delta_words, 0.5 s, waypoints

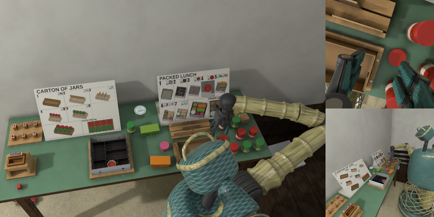R 345 1317 949, -1 100 -1, 98 2 20, 61. Camera 2204, 2 77 64, 100 -3 0

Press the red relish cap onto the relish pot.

R right 44 down 41 away 15 tipright 1
